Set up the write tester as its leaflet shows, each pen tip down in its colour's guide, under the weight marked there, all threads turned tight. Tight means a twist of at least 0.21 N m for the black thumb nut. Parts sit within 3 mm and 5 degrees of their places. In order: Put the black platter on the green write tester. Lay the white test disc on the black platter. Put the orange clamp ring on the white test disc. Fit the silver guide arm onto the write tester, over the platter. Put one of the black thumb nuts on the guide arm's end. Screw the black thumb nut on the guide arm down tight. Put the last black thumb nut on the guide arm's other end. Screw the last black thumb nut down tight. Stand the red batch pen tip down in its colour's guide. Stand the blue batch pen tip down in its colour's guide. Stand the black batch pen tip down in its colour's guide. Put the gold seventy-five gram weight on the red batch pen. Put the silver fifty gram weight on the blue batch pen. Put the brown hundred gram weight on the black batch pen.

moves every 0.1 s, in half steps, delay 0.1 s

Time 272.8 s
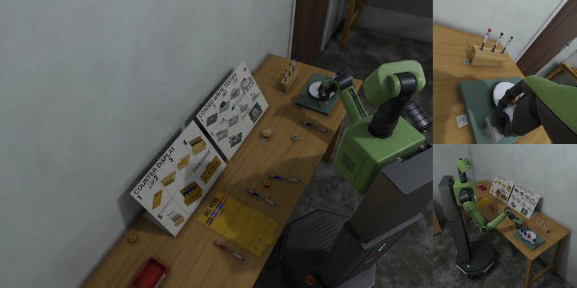C553 R604799534500600500490500600002t500536624i529560626m506545569r490542562e639792457

Rt511507498i494491496
Rt511508497i493491496
Rt512509497i494490496
Rt512510497i494489496
Rt511512496i495489496
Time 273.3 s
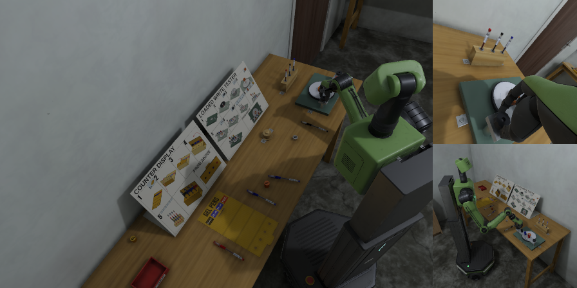C553 R604800534500600500490500600009t507531625i522564625m506545569r490542562e639792457

hold
Rt503499500i497501500
Rt501496500i499504500
Rt500496500i500505500
Rt496498500i505503500
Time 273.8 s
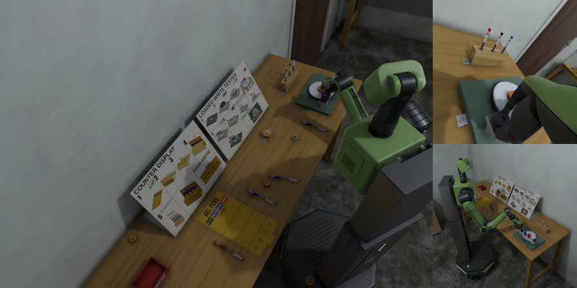C553 R604800534500600500490500600014t513527625i515567625m507545569r490542562e639792457

Rt490501500i511499500
Rt485506500i514494500
Rt487508500i512492500
Rt495509499i505491499
Rt505511499i498490498
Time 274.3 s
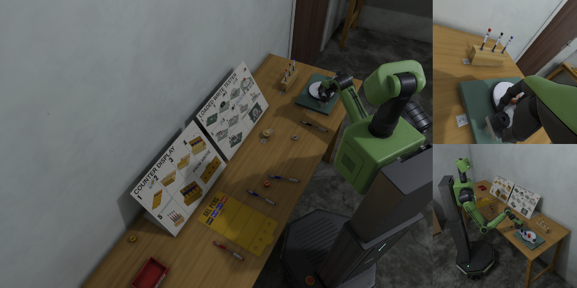C553 R604799534500600500490500600011t498529625i530565625m506545569r490542562e639792457

Rt510513499i493488497
Rt511507500
hold
Rt511506499i495491497
Rt511507498i494491496
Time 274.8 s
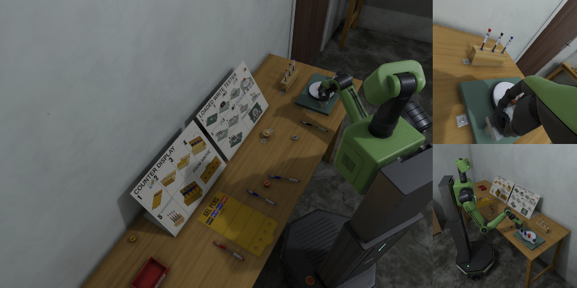C553 R604799534500600500490500600002t501535625i528561625m506545569r490542562e639792457

Rt512507498i493491496
Rt512508497i493491496
Rt512510497i493490496
Rt511511496i494489496
Rt510512496
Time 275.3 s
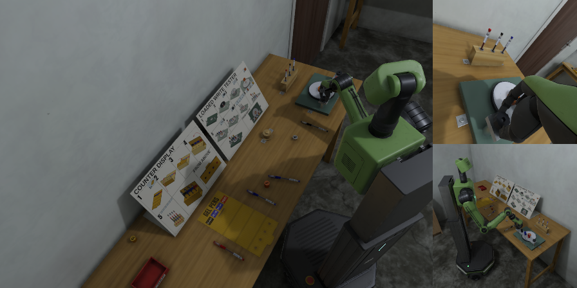C553 R604800534500600500490500600010t508530625i521565625m506545569r490542562e639792457

Rt504500500i497501500
Rt502497500i499503500
Rt501496500i500505500
Rt498497500i502503500
Rt492500500i508500500
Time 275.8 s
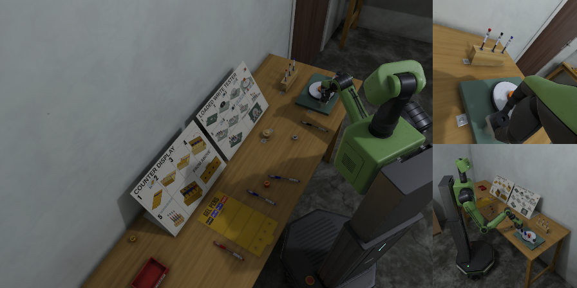C553 R604800533500600500490500600016t514526625i515569625m507545569r490542562e639792457

Rt486504500i513496500
Rt485508500i513493500
Rt491509500i508492500
Rt501510500i501491499
Rt509512499i495488497
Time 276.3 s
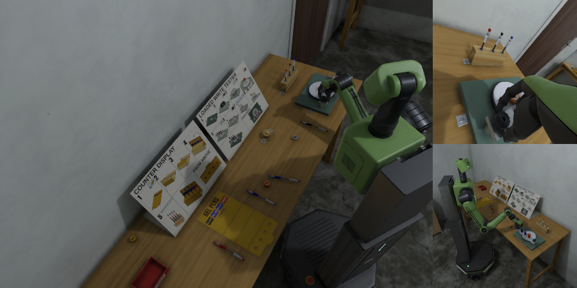C553 R604799534500600500490500600009t497531625i531564625m506545569r490542562e639792457

Rt511513498i493487496
Rt511506499i494491497
Ri494491497
Rt511506499i494491497
Rt511507498i493491496
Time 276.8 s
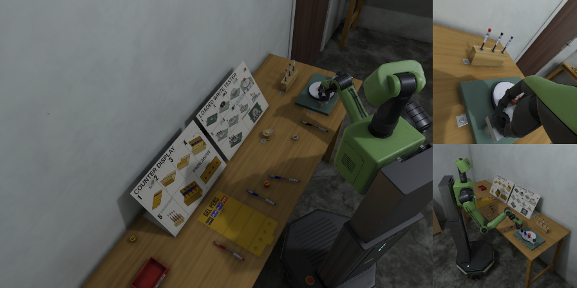C553 R604800534500600500490500600003t502535624i528561625m506545569r490542562e639792457

Rt512508498i493491496
Rt512509497i493490496
Rt511511496i494489496
Rt511512496
hold
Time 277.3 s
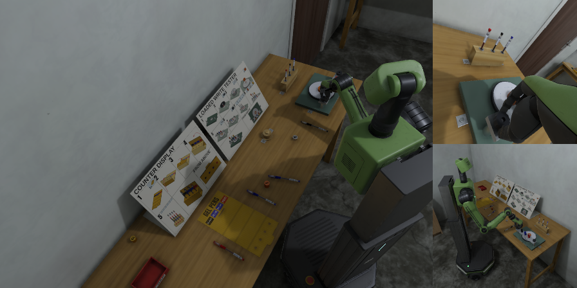C553 R604800534500600500490500600011t510529625i519565625m506545569r490542562e639792457

Rt502499500i498502500
Rt501496500i499505500
Rt499496500i500505500
R500500500t494498500i505502500
Rt488502500i511498500
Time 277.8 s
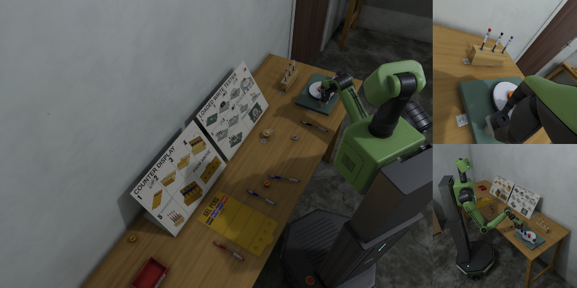C553 R604799533500600500490500600017t514526625i515569625m507545569r490542562e639792457

Rt485507500i514493500
Rt489509500i511492500
Rt497510499i504491499
Rt506512499i497489498
Rt510512499i493487497
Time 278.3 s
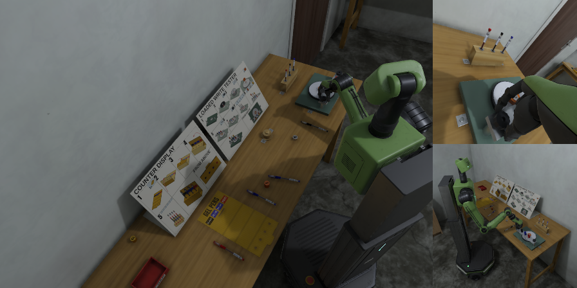C553 R604800534500600500490500600006t497533625i531562625m506545569r490542562e639792457

Rt511506500i494490497
Ri494491497
Rt511506499i494491496
Rt511507498i493491496
Rt511508498i493490496
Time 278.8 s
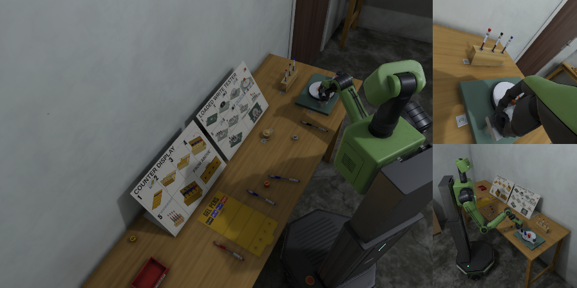C553 R604800534500600500490500600004t502534625i528562626m506545569r490542562e639792457

Rt512509497i493490496
Rt512510497i494489496
Rt511511496i495488496
Ri497488496
Rt503499500i497501500
